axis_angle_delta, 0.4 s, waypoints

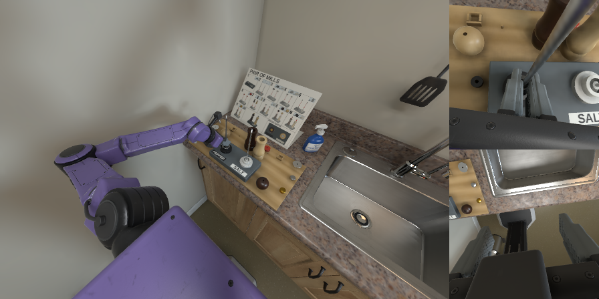R 552 -199 487, 0 0 -100, 0 -100 0, 94. L 485 369 99, 68 -15 -72, -21 -98 0, 11. Base. Head 41 49. Camera 109 52 603, 50 43 -75, 66 -75 0

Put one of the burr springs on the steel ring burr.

right position: 0.0 0.0 0.0
left position: 0.0 0.0 -0.7; rotation: -0.02 -0.12 0.99 0.3; gripper: 0.0
base: 0.0 0.0 0.0
